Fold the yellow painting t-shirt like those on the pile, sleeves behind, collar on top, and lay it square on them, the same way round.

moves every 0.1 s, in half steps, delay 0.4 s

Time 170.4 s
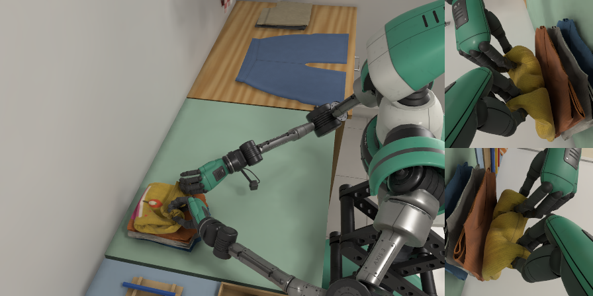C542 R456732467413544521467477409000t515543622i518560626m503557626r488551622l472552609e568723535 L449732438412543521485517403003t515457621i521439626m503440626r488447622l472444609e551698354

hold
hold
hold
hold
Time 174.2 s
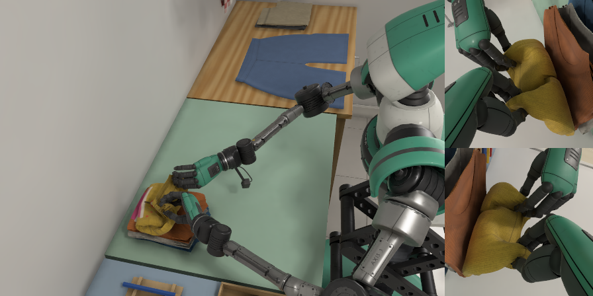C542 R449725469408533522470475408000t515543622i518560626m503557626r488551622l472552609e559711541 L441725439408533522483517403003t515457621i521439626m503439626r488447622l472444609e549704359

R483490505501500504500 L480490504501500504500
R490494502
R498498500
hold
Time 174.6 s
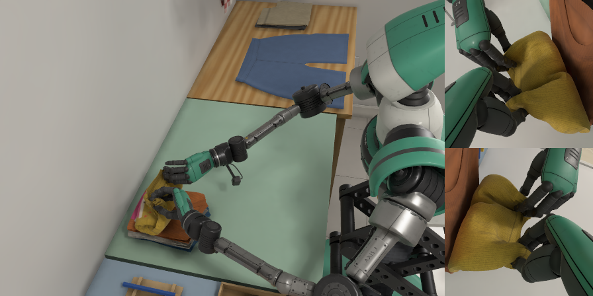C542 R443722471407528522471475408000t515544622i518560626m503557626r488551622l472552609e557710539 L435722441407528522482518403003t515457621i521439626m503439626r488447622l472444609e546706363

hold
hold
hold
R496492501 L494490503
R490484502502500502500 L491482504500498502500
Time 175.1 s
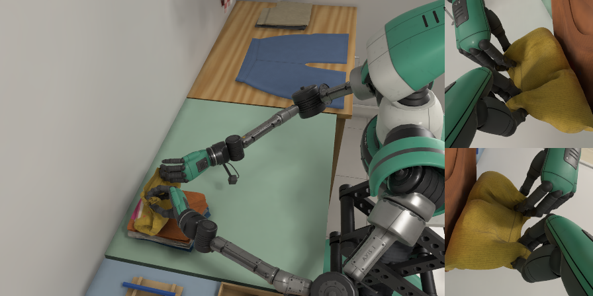C542 R441721471406527522471475408000t515544622i518560626m503557626r488551622l472552609e557709539 L434721441407528522482518403003t515457621i521439626m503439626r488447622l472444609e545706364

R487474505 L487474505501498504500
R485472505500500502500 L485472505501500504500
R479466508501500504500 L479468506501500504500
R477464506501500504500 L475464509503500504500
R471460509501500504500 L473462509503500504500
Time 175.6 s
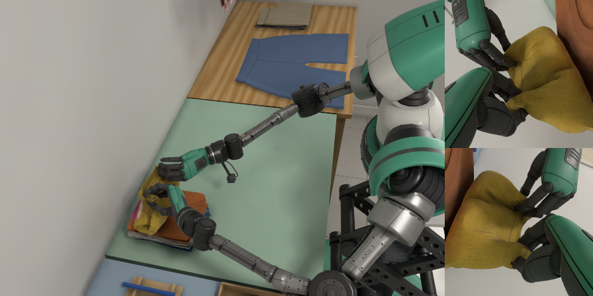C542 R440718472406526522471476407000t515544622i518560626m503557626r488551622l472552609e555707539 L432718442406527522483518403003t515457621i521439626m503439626r488447622l472444609e544705365

R469460510501500504500 L469458510501500504500e475482519
R464456513501500506500 L463456511501500504500e471478522
R461452511 L460454514501500506500e469478530
R457452512501500504500 L456454514e468482536
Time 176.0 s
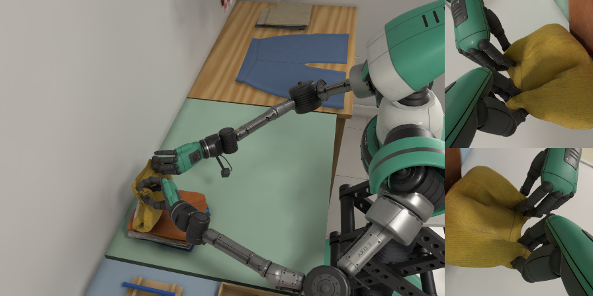C542 R434710474406524522472475407000t515544622i518560626m503557626r488551622l472552609e552703538 L427710444405524522482519403003t515457621i521439626m503439626r488447622l472444609e540704368

R454454513501500504500 L454454515501500504500e467482543
R456472512501500504500 L456468514501500504500e470488548
R458484514501500504500 L457482512501500506500e475492549
R463498511501500504500 L463498511
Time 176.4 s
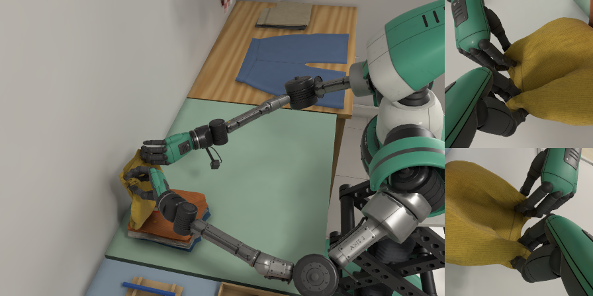C542 R427702476405521523472475407000t515544622i518560626m503557626r488551622l472552609e548696536 L419702446405521522482519404003t515457621i521439626m503439626r488447622l472444609e534699374

R469504510501500504500 L469506508
R481510506 L479508506500500502500
R493514503 L493512503
R500518500 L500518500
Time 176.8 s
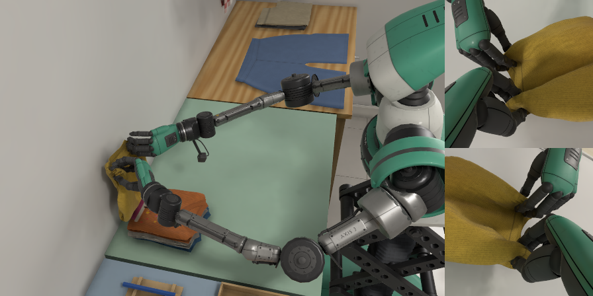C542 R418698478404518523473475407000t515544622i518560626m503557626r488551622l472552609e544692529 L411698448404518523481519404003t515457621i521439626m503439626r488447622l472444609e529698384

R502520500 L502520500
R502522500 L502524500
R500522500 L500522500
R500520500 L500520500
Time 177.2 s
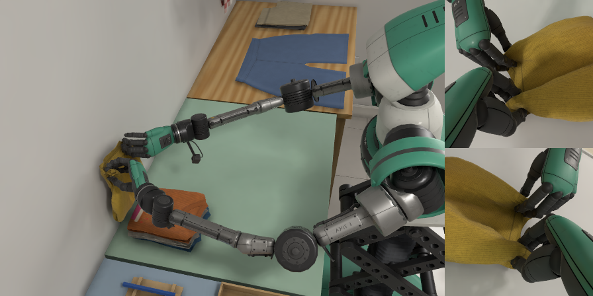C542 R415701479404517523473474407000t515544622i518560626m503557626r488551622l472552609e544694525 L408701449404518523481519404003t515457621i521439626m503439626r488447622l472444609e527698388

R502518500 L500516500
R502510502 L502508500
hold
hold
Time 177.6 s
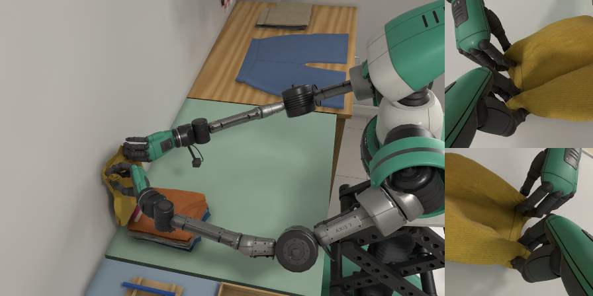C542 R415705479404517523473474407000t515544622i518560626m503557626r488551622l472552609e545697522 L408706449404518523481519404003t515457621i521439626m503439626r488447622l472444609e528700390

hold
L500500500
hold
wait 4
R508498499 L508498499
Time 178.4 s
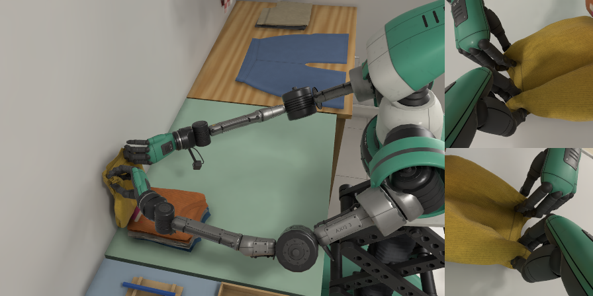C542 R415707479404517523473474407000t515544622i518560626m503557626r488551622l472552609e546698522 L408707449404518523481519404003t515457621i521439626m503439626r488447622l472444609e528701391

R514498497 L515500495
R521500494 L523500494
R525500493 L525502493
R531502492 L529502493
R533504492 L533504492
R535506491 L537504491
R537506491 L539506491e525508459
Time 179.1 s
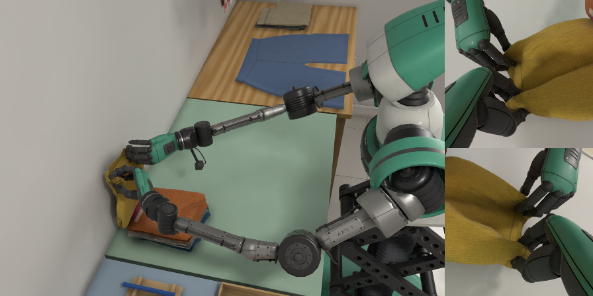C542 R419707478404517523473475407000t515544622i518560626m503557626r488551622l472552609e547700526 L412707448404518523481519404003t515457621i521439626m503439626r488447622l472444609e531703386

R543510488500500498500 L543510488e526506456
R544512488 L544512488502500498500
R544516488499500496500e517512527 L544516488501500496500
R543518488499500494500 L544520488499500494500
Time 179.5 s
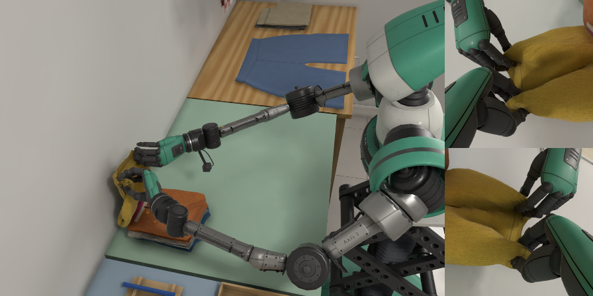C542 R426708476404517523473475407000t515544622i518560626m503557626r488551622l472552609e551704531 L419708446404518522481519404003t515457621i521439626m503439626r488447622l472444609e535706378

R541520490499500494500 L543522488499500494500
R541524488497500493500 L541524490499500494500
R539526489497500493500 L539526491499500492500
R537528491498500490500 L537528491496502491500
